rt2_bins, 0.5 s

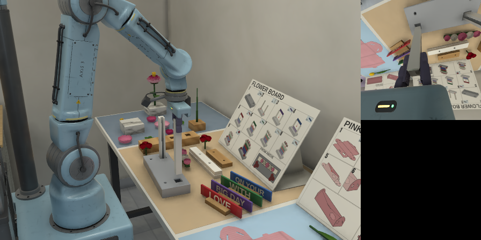R 389 64 225, 0 0 -100, 8 100 0, 19. Base. Camera -44 -934 663, 38 85 -36, 91 -41 -1

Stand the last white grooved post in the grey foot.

0 127 127 121 128 128 126 254 128 128 128
